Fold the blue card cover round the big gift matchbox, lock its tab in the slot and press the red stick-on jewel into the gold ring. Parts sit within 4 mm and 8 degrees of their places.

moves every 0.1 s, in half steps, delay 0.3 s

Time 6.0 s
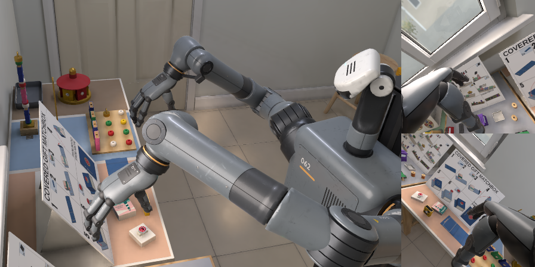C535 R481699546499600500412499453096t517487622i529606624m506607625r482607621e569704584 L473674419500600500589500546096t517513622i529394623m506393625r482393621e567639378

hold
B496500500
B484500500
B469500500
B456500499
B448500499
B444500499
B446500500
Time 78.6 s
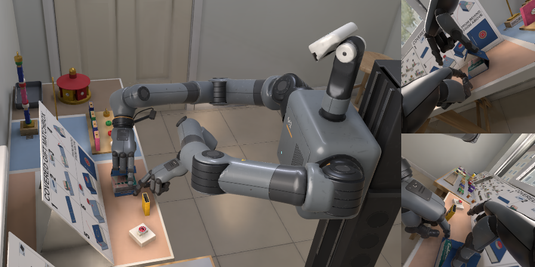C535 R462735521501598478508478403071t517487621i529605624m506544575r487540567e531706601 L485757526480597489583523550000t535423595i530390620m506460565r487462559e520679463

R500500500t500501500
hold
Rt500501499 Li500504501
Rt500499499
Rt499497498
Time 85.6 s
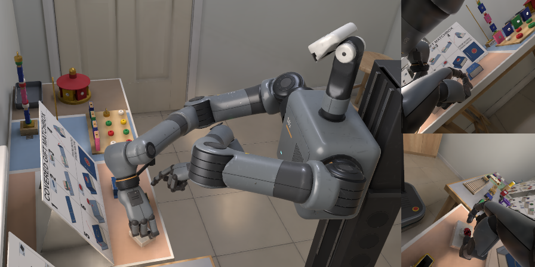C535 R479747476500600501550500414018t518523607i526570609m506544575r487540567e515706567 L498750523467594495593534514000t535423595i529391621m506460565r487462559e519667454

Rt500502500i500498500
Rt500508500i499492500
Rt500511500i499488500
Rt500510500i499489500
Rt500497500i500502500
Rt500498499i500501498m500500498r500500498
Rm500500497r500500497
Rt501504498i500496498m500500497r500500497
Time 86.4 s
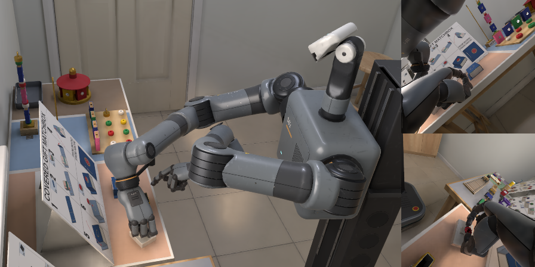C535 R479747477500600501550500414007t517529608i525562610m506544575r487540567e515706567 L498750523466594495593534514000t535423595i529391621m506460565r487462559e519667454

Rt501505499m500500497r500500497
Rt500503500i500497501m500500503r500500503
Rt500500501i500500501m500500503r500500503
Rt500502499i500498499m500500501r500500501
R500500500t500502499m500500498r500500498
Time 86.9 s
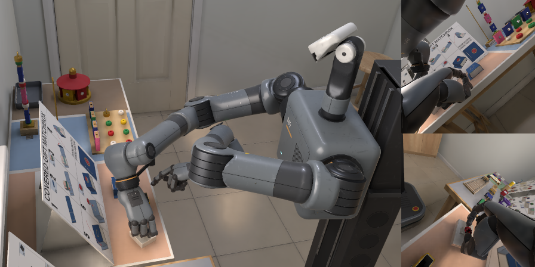C535 R479747476500600501550501414007t518529607i525562608m506544571r487540563e515706567 L498750523467594495593534514000t535423595i529391621m506460565r487462559e519667454

Rt500501500i500499500m500500498r500500498
Rt500499500i500501500
Rt500498500i500502500
Rt500497500i500503500
Rt500497500i500505500m500500501r500500501
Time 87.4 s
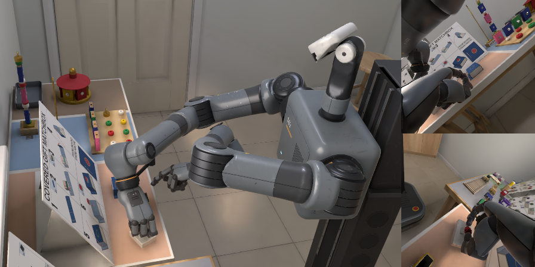C535 R479747476500600501550501414007t517529607i525562608m506544572r487540564e515706567 L498750523467594495593534514000t535423595i529391621m506460565r487462559e519667454

Rm500500502r500500502
hold
Rm500500502
R500504500r500500501
hold
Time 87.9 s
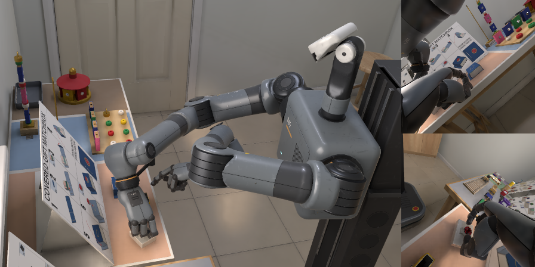C535 R479747476500600501550501414013t517526607i526566609m506544573r487540565e515706567 L498750523467594495593534514000t535423595i529391621m506460565r487462559e519667454

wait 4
R501500499
hold
hold
Ri500499500
Rt500506500i499494500
Rt500506501
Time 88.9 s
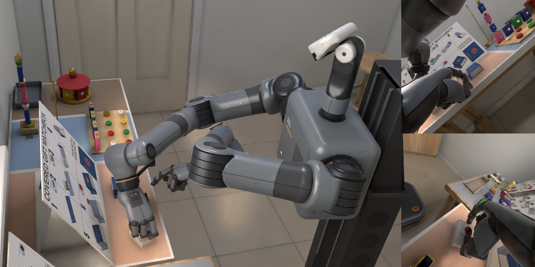C535 R479748476500600501550501414013t517525607i526567609m506544575r487540567e515706567 L498750523467594495593534514000t535423595i529391621m506460565r487462559e519667454

Rt500502500i500498500m500500499r500500499
Rt500497500m500500501r500500501
Rt500499499i500498499m500500499r500500499
Rt501502499i500495498m500500497r500500498
Rt501505499i500494498r500500497
Ri500495498m500500497r500500497
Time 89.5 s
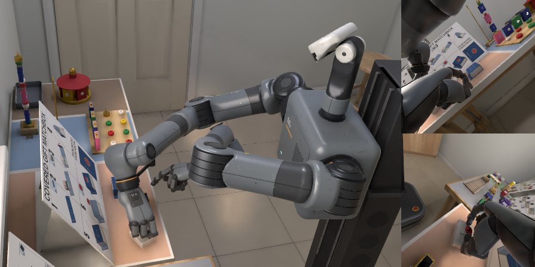C535 R479748476500600501550501414009t517528607i525564609m506544575r487540567e515706567 L498750523466594495593534514000t535423595i529391621m506460565r487462559e519667454

Rt500505498i499495498m500500497r500500497
Rt500506498m500500497r500500497
Rt501504499i500495499m500500497r500500497
Rt501502499i500497499m500500497r500500497
Rt501502500m500500497r500501498
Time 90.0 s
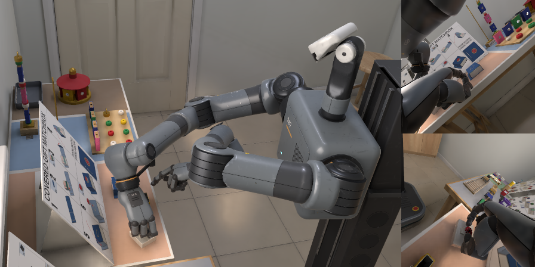C535 R479748476500600501550501414007t517529607i525561608m506544570r487540562e515706567 L498750523466594495593534514000t535423595i529391621m506460565r487462559e519667454

hold
Rm500501500r500501500
R500498500t500502499m500500501
R500494500r500500501
R500488500
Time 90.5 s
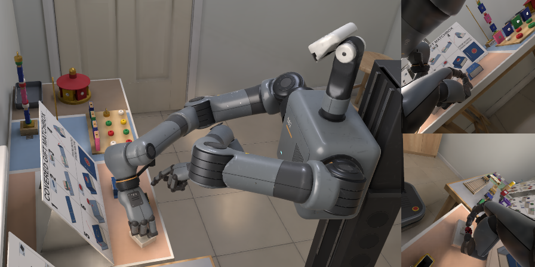C535 R479748476500600501550500414007t517529607i525561609m506544566r487541559e515706567 L498750523466594495593534514000t535423595i529391621m506460565r487462559e519667454

R500484500
R500488500
R500494500
hold
hold
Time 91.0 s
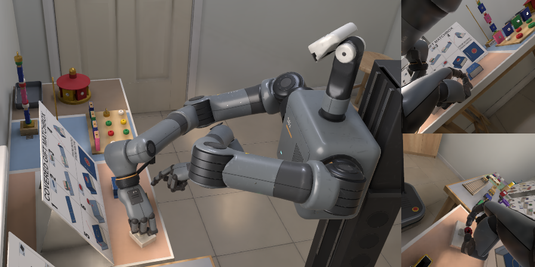C535 R479745476500600501550501414007t517529607i525561609m506544567r487541560e515706567 L498750523466594495593534514000t535423595i529391621m506460565r487462559e519667454

R489482517500506500500
R476468538500512500500
R462474558500516500500
R454488573500520500500
R454496581500524500500
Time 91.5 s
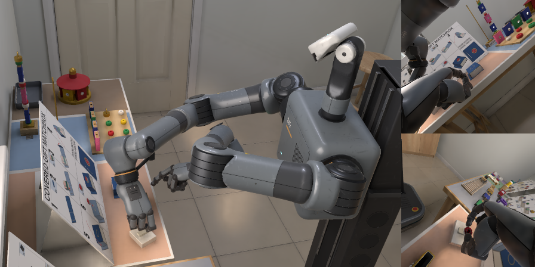C535 R477742479500600501547501412007t517529607i525561609m506544567r487541560e514705568 L498750522467594495593534514000t535423595i529391621m506460565r487462559e519667454

R458498585500524500500
R467500588500524500500
R474502589500524500500
R477504592500524500500e532494562
R480504589500524500500e533494558
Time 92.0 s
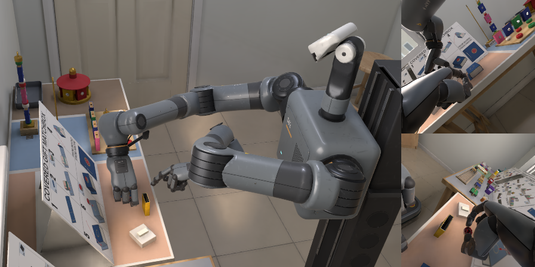C535 R465739500500600500528500404007t517529607i525561609m506544567r487541560e518703582 L498750523467594495593534514000t535423595i529391621m506460565r487462559e519667454

R484508577500520500500e529496545
R486514560500516500500
R493522533500510500500
R497524511
R500516500
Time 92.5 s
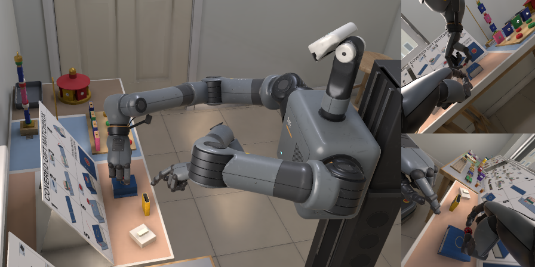C535 R459741523500600500507500400007t517529607i525561609m506544567r487541560e526703597 L498750523466594495593534514000t535423595i529391621m506460565r487462559e519667454

hold
hold
hold
hold
R500502500
R501506501
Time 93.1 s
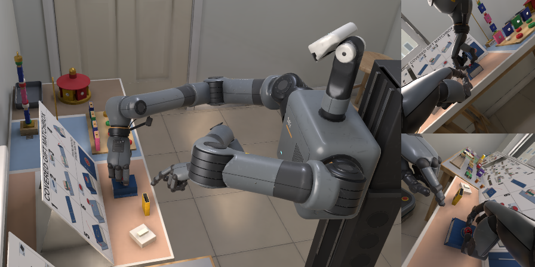C535 R459745526500600500504500400007t517529607i525561609m506544567r487541560e528704599 L498750523466594495593534514000t535423595i529391621m506460565r487462559e519667454

R503508500
R503508500
hold
R500502500
hold
hold
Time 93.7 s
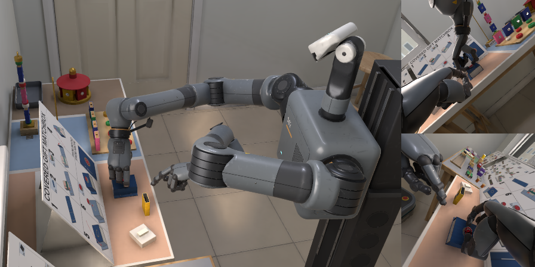C535 R459747526500600500504500400007t517529607i525561609m506544567r487541560e528705599 L498750523467594495593534514000t535423595i529391621m506460565r487462559e519667454

Rt501501500i500498500
Rt500500501i500499500
Rt500499500i500501500
Rt500498500i500502500
Rt500497501i500503500
Rt500496500i500505500m500500501r500500501
Ri500505500m500500504r500499503
Rm500500506r500499505
Ri500502500m500500506r500499505
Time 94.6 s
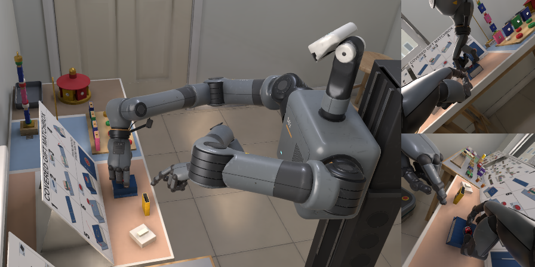C535 R459747526500600500504500400011t517527608i525563609m506544567r487541560e528705599 L498750523467594495593534514000t535423595i529391621m506460565r487462559e519667454

hold
Rm500500502r500500502
R500498500
R500492500
R500484500
R500482489494500500500
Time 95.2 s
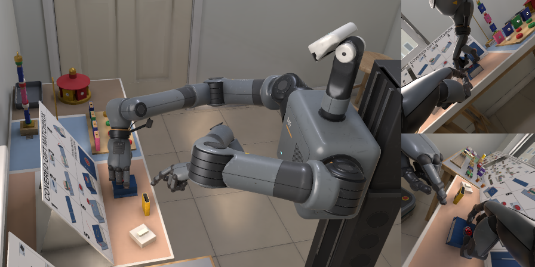C535 R459747526500600500504500400015t517524607i526568609m506544574r487540566e528705599 L498750523467594495593534514000t535423595i529391621m506460565r487462559e519667454

R501488470483500500500
R504498467482500499500
R503508483490500499500
R500512494
R500514500
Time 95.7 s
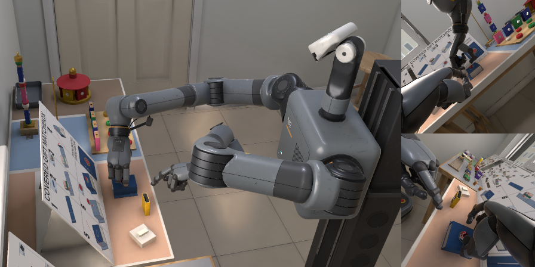C535 R459744523500600494504494400015t517524607i526568609m506544574r487540566e528705599 L498750523466594495593534514000t535423595i529391621m506460565r487462559e519667454

R500510500
hold
Rt501500501
hold
Rt501500502
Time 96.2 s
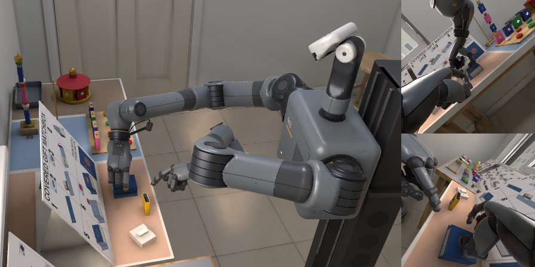C535 R459746520500599489504489401015t517525607i526568609m506544574r487540566e529707598 L498749523466594495593534514000t535423595i529391621m506460565r487462559e519667454

R501492501t500493503i500506500 L508486497
R501468501t500486504i501512502 L524460496
R503440517t500483507i501515508 L534442494
R506422542t500490505 L538436493
R506422557 L530452495e507462499
R506432557t500499502e512464531 L513478498
R502452541e509470523
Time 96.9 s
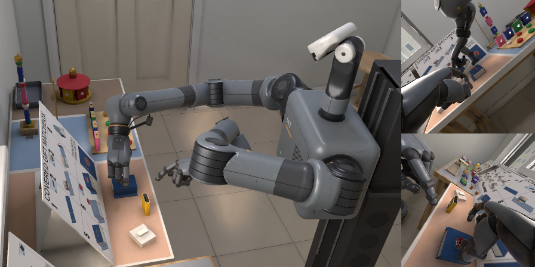C535 R459739522500599489504489401032t517513611i527579612m506544574r487540566e529705599 L502742522466594495593534514000t535423595i529391621m506460565r487462559e519662453

R500478517
R500496503
hold
hold
hold
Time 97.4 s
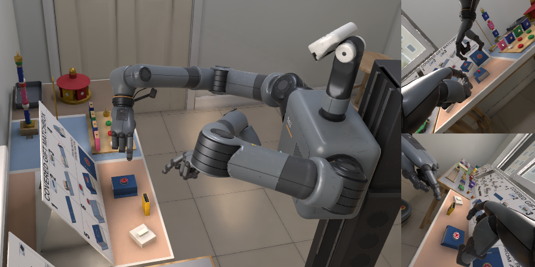C535 R461724534500599489504489401039t517508616i527584617m506544574r487540566e531697606 L506736521466594495593534514000t535423595i529391621m506460565r487462559e520657453

hold
hold
hold
hold
hold
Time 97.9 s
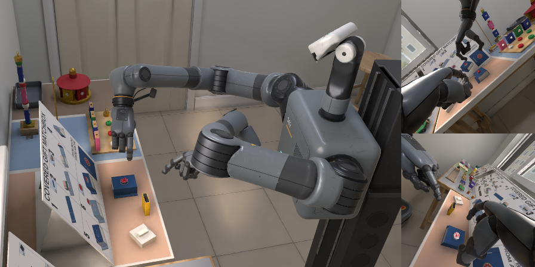C535 R461724534500599489504489401039t517508616i527584617m506544574r487540566e531697606 L506736521466594495593534514000t535423595i529391621m506460565r487462559e520657453

hold
hold
hold
hold
hold
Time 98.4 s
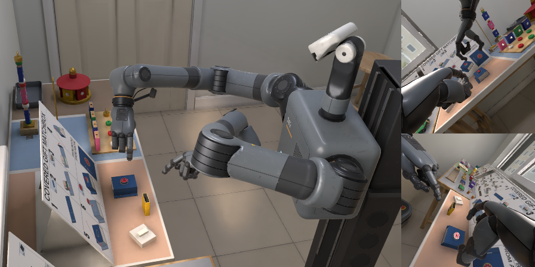C535 R461724534500599489504489401039t517508616i527584617m506544574r487540566e531697606 L506736521466594495593534514000t535423595i529391621m506460565r487462559e520657453

done
